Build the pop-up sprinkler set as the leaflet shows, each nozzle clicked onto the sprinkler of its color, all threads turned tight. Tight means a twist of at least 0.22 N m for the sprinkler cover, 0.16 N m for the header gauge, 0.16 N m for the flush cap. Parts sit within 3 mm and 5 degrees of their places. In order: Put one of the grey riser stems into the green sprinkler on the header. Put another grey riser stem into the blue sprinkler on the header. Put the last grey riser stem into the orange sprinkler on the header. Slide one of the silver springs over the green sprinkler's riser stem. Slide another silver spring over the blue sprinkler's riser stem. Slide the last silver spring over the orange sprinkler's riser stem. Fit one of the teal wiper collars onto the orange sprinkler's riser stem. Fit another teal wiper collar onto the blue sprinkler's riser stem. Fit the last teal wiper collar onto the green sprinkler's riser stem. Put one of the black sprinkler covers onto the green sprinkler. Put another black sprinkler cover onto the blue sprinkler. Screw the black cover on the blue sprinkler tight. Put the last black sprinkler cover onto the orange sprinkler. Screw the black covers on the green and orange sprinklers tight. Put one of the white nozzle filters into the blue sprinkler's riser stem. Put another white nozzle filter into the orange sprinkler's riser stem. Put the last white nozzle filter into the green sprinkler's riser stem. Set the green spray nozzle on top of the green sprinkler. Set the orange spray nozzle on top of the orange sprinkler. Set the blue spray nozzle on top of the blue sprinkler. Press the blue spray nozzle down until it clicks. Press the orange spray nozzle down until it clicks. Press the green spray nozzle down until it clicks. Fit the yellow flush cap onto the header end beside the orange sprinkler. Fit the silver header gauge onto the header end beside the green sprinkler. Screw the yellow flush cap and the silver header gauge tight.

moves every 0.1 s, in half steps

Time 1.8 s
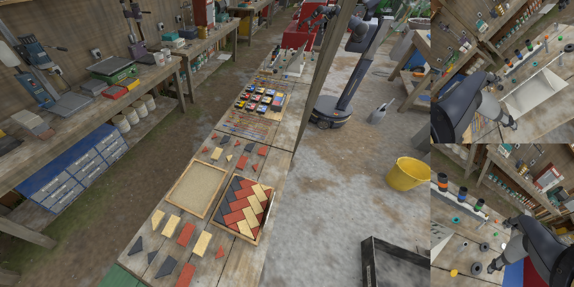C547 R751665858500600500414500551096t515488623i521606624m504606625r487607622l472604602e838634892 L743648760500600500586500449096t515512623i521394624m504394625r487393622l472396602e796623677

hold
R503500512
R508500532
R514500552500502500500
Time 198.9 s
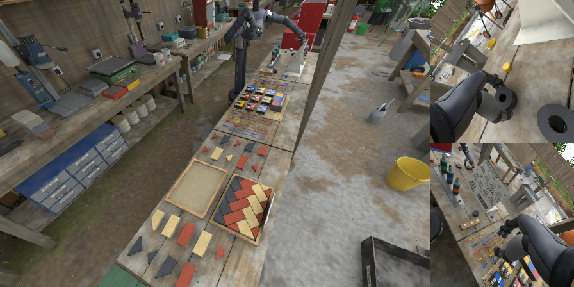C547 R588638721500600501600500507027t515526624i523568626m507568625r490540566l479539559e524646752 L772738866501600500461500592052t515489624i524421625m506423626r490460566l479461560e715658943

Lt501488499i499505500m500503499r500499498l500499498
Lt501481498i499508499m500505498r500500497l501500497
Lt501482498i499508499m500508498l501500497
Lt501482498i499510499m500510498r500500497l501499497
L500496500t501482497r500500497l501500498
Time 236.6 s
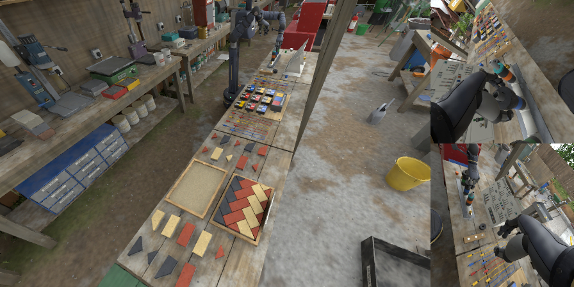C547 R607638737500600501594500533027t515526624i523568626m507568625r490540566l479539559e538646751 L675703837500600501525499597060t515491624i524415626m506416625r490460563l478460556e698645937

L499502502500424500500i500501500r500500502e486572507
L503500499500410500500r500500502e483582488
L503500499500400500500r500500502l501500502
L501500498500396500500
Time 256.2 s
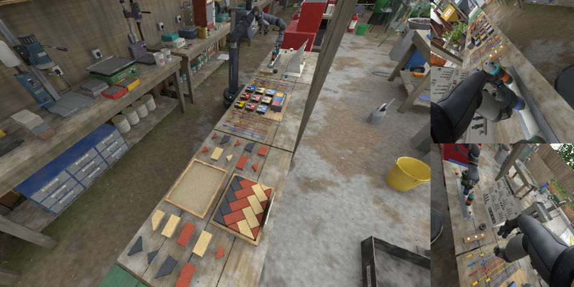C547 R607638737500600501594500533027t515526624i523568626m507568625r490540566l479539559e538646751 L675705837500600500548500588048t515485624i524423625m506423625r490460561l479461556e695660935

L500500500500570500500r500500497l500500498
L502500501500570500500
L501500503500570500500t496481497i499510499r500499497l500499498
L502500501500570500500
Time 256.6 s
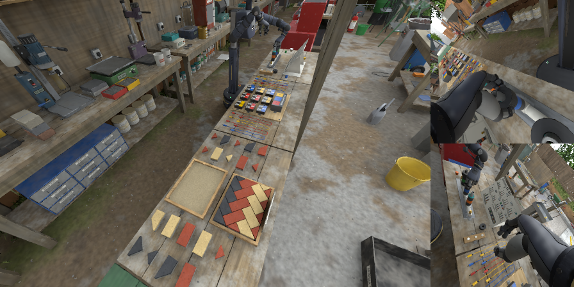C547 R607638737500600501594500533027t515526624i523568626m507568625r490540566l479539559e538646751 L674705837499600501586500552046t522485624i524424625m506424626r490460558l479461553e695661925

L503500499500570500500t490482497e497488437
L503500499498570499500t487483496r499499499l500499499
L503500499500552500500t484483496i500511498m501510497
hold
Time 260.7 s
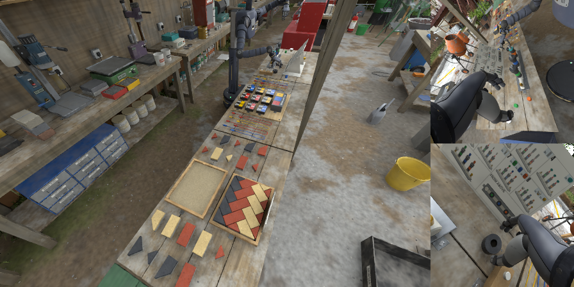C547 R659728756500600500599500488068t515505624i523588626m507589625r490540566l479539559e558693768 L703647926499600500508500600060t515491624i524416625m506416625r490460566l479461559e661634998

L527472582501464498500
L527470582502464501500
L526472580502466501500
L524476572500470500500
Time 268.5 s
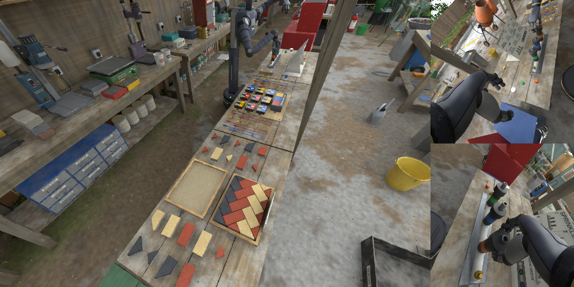C547 R663700812499600500570500571048t516515624i523578626m506577625r489543556l478542551e584689767 L712638953499600500467500594060t515491624i524416625m506416625r490460566l479461559e648632999

R500510500
R500510500
R498512499
R498512499
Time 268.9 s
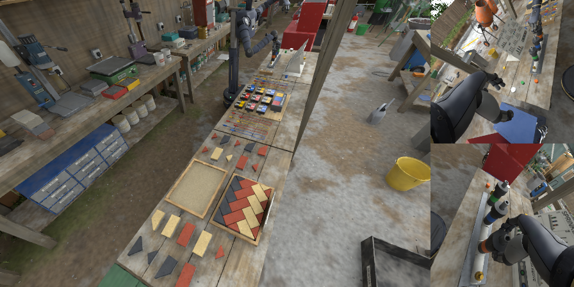C547 R663702812500600500570500571048t516515624i523578626m506577625r489543556l478542551e583690767 L712638954499600500467500594060t515491624i524416625m506416625r490460566l479461559e648632999

hold
R498500499
hold
hold
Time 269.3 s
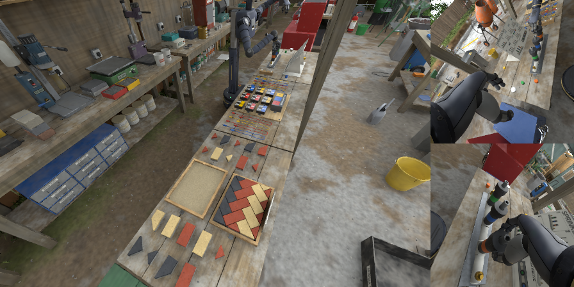C547 R663702812500600500570500571048t516515624i523578626m506577625r489543556l478542551e583690767 L712638954499600500467500594060t515491624i524416625m506416625r490460566l479461559e648632999

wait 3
R498504499
R498506499498506499500
R498506499498538499500t500518497m500490497
R498506499500574500500
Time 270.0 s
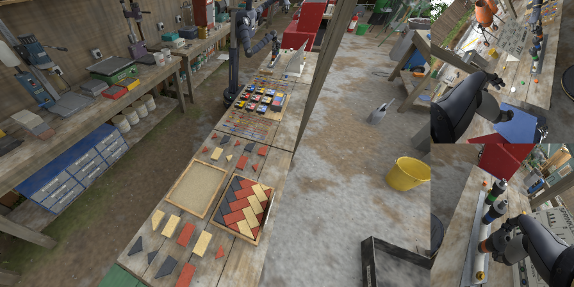C547 R663702812500600499578500562047t515515624i523578626m506577625r489543556l478542551e582691768 L712638954499600500467500594060t515491624i524416625m506416625r490460566l479461559e648632999

R499506497500590500500
R499506497500592500500e503538541
R499504497500594500500
R500504500500594500500
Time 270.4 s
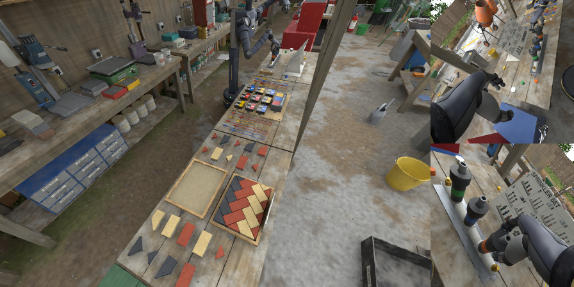C547 R663702812500600500600500498047t515515624i523578626m506577625r489543556l478542551e582698775 L712638954499600500467500594060t515491624i524416625m506416625r490460566l479461559e648632999

R500504500500592500500
R501504498500586500500
R500504500498556499500t503518497e535510533
hold
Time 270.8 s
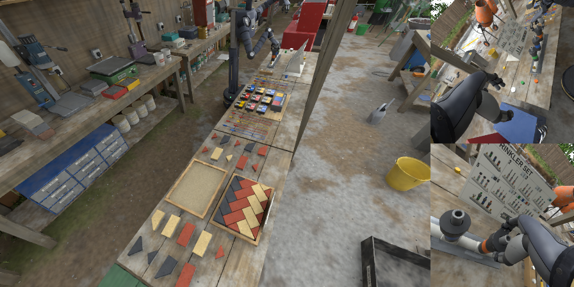C547 R663703812501600500583499444047t514515624i523578626m506577625r489543556l478542551e591703786 L712638954499600500467500594060t515491624i524416625m506416625r490460566l479461559e648632999

hold
hold
R500502500t502514498i500493499m500493499e504490486 L495496482500498500500t500502500i500498500m500497500
R500500500t500505500i500497500m500498500e504482476 L490496465500494500500
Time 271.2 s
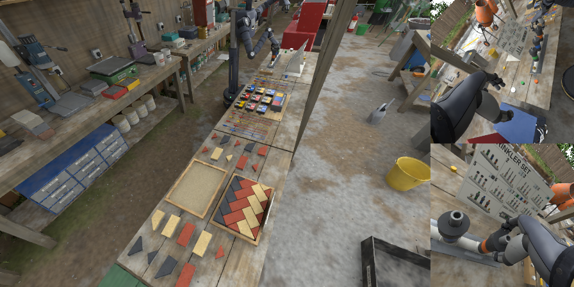C547 R663703812500600499582499443048t515515624i523578626m506577625r489543556l478542551e592702785 L711637952499600500466500594061t515491624i524415625m506415625r490460566l479461559e648632999

Rt500499500i500501500m500501500e503488484 L486508443500492500500
R502496501t500498500i500502500m500502500e506484483 L480524427500490500500t500501500
R502480501t500497500i500503500m500503500e527432431 L478536422500488500500
R500464500t500496500i500504500m500504500e538400410 L479542420498488499500
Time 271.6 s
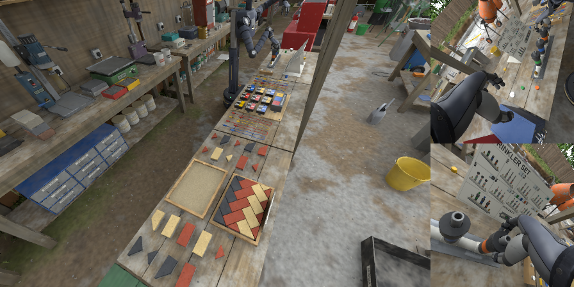C547 R663701813501600499582499443053t515513624i523580626m506580625r489543556l478542551e595694776 L707642938499600501459499591064t515493624i524414625m506413625r490460566l479461559e648632999

R500450496502498501500t500496500i500504500m500504500r500500503l500499502e539402428 L477546415498488499500
R499440497502494501500t500499500i500501500m500502500r500499504l501498505e535410448 L474548412500488500500
R498452499500484500500t500497500i500504500m500504500r500498507l500499504e514420454 L475550410500486500500
R500478500500472500500r500499504e486442458 L475552410498486499500
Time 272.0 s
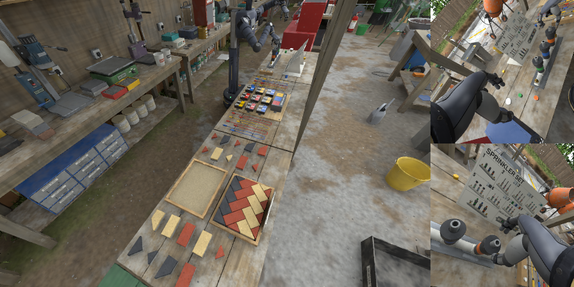C547 R663690812501600499585499448060t515509624i523584626m506584625r490541561l478540555e602675763 L702653918499600501451499587064t515493624i524414625m506413625r490460566l479461559e653633999

R500494500502464501500r500501503l500500502e469468466 L475550410498486499500
R498496499502462501500r500500502 L473550409500486500500
R500494500500462500500l501500502 L475552410500486500500
R500494500500462500500r500500502l501500502 L475550410498486499500
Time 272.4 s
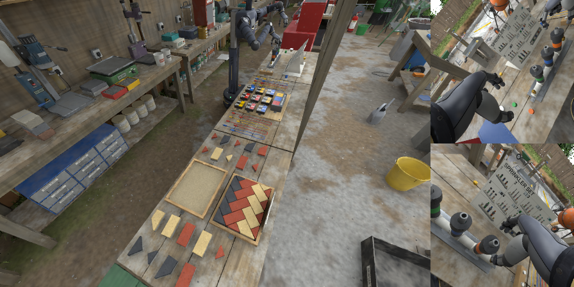C547 R663689812500600499597500474065t515507624i523587626m506586625r490541564l478540557e595669757 L697664898500600501442499581064t515493624i524414625m506413625r490460566l479461559e667636994

R500494500500462500500r500500502 L475550410498486499500
R500492500502462501500 L475552410500486500500
R501492498502462501500r500499501l500499501e474496490 L475552410500486500500e572532408
R501492498500464500500 L476552412500488500500e562532405
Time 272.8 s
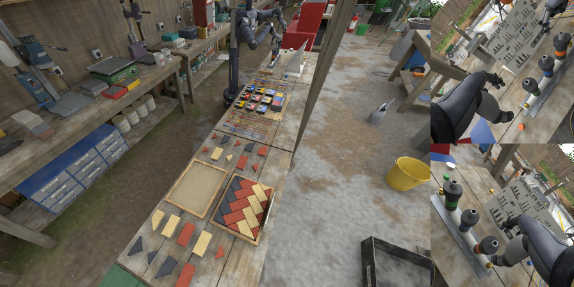C547 R663687812500600499600500503065t515507624i523587626m506586625r490541566l478540559e589667754 L691676878500600500434500575064t515493624i524414625m506413625r490460566l479461559e684644976

R498494499501464498500 L478552422500488500500
R498496499501462498500 L481550435498488499500
R500502500500462500500 L486544452499490497500
R499506502500462500500 L492538470501494498500
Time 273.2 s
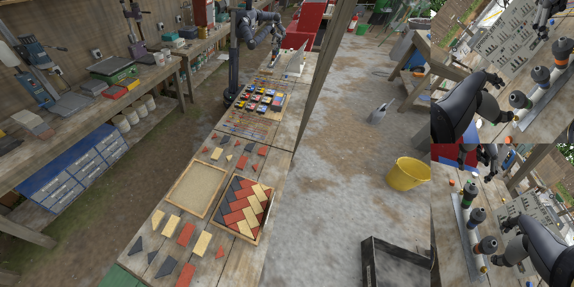C547 R663686812500600499595500531065t515507624i523587626m506586625r490540566l478539560e585665752 L687687864500600500428500569064t515493624i524414625m506413625r490460566l479461559e692651958

R500514500500464500500 L496538485500496500500
R500520500500464500500 L499542497
R500530500500474500500 L499544502
R500540500 L500542500
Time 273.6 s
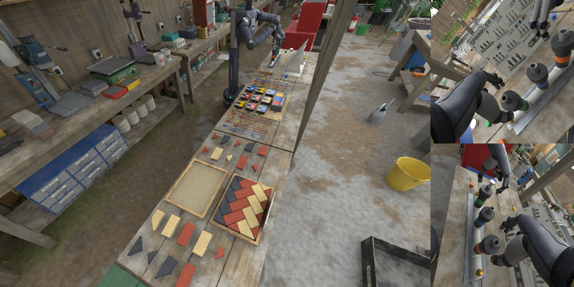C547 R663691812500600499584500554065t515507624i523587626m506586625r490540566l478539560e583666752 L687696862500600500426500568064t515493624i524414625m506413625r490460566l479461559e691657956

R498544499500498500500 L500536500
R498542499 L500528500t500498500i500502500m500502500
R500534500 L500518500t500495500i500505500m500505500
R499528502t500501500m500498500 L500508500t500495500
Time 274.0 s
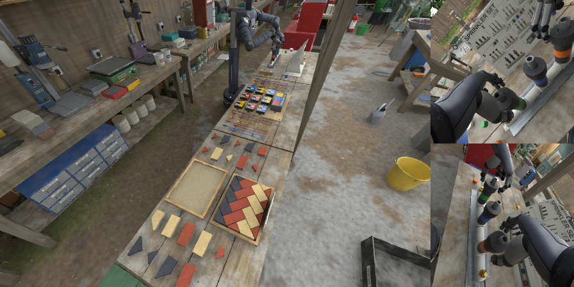C547 R662700812500600499584500555065t515507624i523587626m506586625r490540566l478539560e580670753 L687702862500600500426500568061t515491624i524416625m506415625r490460566l479461559e690660957

R500518500t500505500i500497500m500495500 L500502500t500495500i500505500m500505500
R500510500 Lt500496500i500505500m500505500
Rt500505500m500495500 Lt500501500i500505500m500505500
Rt500504500i500497500m500495500 Li500505500m500505500
